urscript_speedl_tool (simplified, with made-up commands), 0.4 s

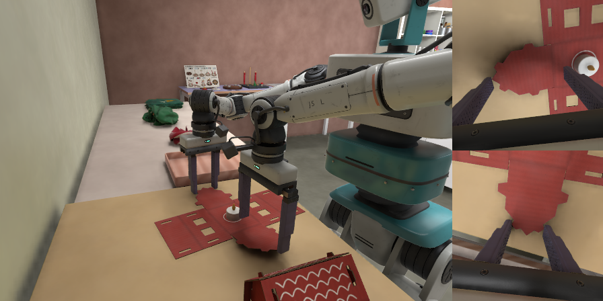R -62 378 749, -1 100 1, -86 0 -51, 57. L 82 360 514, -1 100 2, -51 -2 86, 128. Base. Camera 394, 0 33 94, 100 -1 0

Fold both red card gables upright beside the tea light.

right: speedl(in_tool([0.024, 0.000, -0.088, 0.01, 0.51, 0.01]), a=5)
right: rq_move(146)
left: speedl(in_tool([0.001, 0.052, -0.103, 0.00, 0.00, 0.00]), a=5)
left: rq_move(0)
set_base([0.000, 0.000, 0.000])
